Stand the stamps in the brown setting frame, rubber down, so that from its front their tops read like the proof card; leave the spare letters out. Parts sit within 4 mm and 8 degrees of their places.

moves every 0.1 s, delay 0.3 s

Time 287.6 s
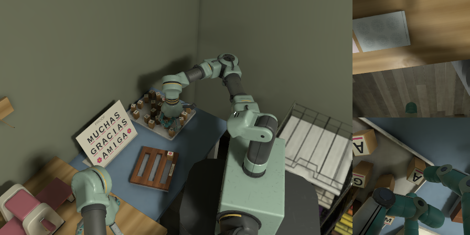C547 R496777491500600500451500413035t500527606i521513646m478513647e555724529 L451732351500600500522500597142t500582647i571459647m429459647e473685285

R502503500
R503507501500499500500
R503511501
R502512500
R501511499
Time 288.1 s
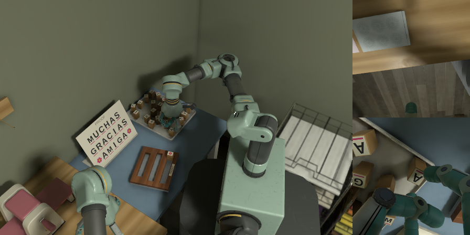C547 R496778492500600500451500413035t500527606i521513646m478513647e555724529 L450732351500600500522500597142t500582647i571459647m429459647e473685285

R501508499
hold
hold
hold
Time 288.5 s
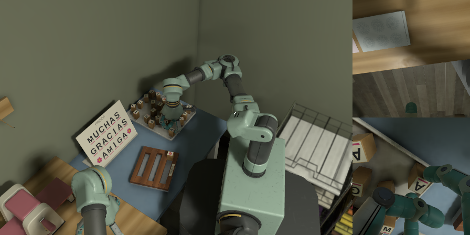C547 R496782492500600500452500412035t500527606i521513646m478513647e556725529 L451732351500600500522500597142t500582647i571459647m429459647e473685285

hold
Ri495497500m505497500
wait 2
Ri497498500m504498500
Ri495497499m506498499
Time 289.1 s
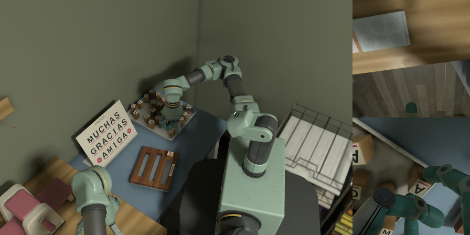C547 R496783492500600500452500412034t500527606i521512647m479512647e556726529 L451732351500600500522500597142t500582647i571459647m429459647e473685285

Ri493497498m508497498
Ri492497498m510497497
Ri491498497m510498496
Ri489499496m511499496
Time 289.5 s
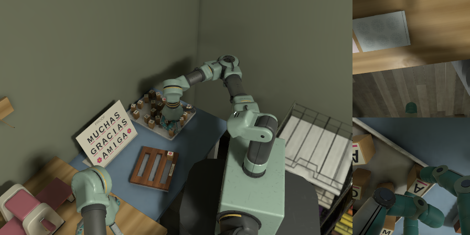C547 R496783492500600500452500412030t500527606i518510647m482510647e556726529 L451732351500600500522500597142t500582647i571459647m429459647e473685285

hold
hold
R501493499
R501485499e498492500 Le499500501
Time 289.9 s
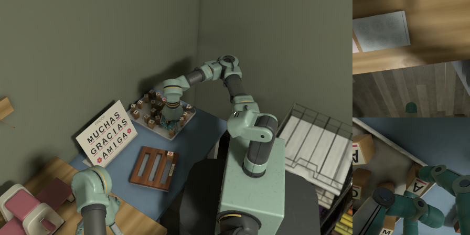C547 R496783492500600500452500412028t500527606i518508647m483509647e556726529 L451732351500600500522500597142t500582647i571459647m429459647e473685285

R501473499
R501464498
R500461494500499500500
R499463487500498500500
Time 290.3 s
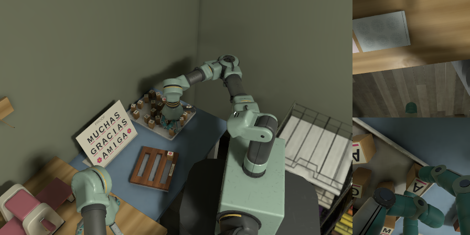C547 R496781492500600500452500412028t500527606i518508647m483509647e556725529 L450732351500600500522500597142t500582647i571459647m429459647e473685285

R499473474500495500500
R498484462500493500500
R497493450500491500500
R496499443500490500500
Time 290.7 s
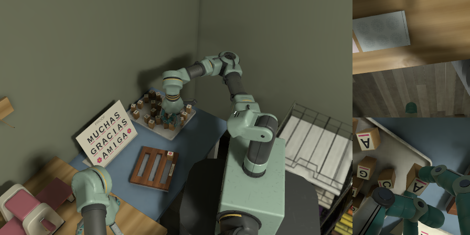C547 R496770490500600500453500412028t500527606i518508647m483509647e555721529 L451732351500600500522500597142t500582647i571459647m429459647e473685285

R496502439500489500500
R497504440500489500500
R497505444500489500500
R498505451500491500500e451500477
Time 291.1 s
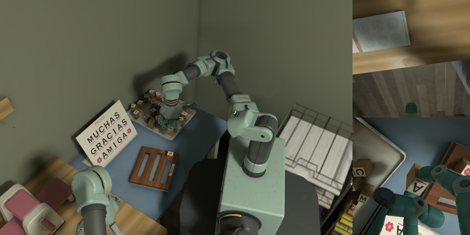C547 R495767476500600500461500408028t500527606i518508647m483509647e543719526 L451732351500600500522500597142t500582647i571459647m429459647e473685285

R499504462499493500500
R500502473499495500500
R500501484
hold
